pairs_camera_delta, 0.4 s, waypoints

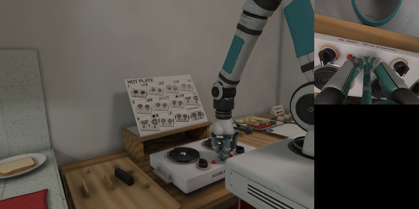R 259 197 824, 5 98 18, -98 1 22, 2, tips 0 -8 147, 7 -2 148, 5 7 149, -5 9 149, -10 -2 148. Base. Camera 446, -5 -98 -18

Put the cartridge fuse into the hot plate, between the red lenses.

position x=+0 y=+0 z=+0 grip=+3 thumb thumb_x=+0 thumb_y=-1 thumb_z=+0 index index_x=+1 index_y=+0 index_z=-1 middle middle_x=+1 middle_y=+1 middle_z=-1 ring ring_x=+0 ring_y=+1 ring_z=+0 little little_x=-1 little_y=+0 little_z=+0 | base forward=+0 left=+0 turn_left=+0.0
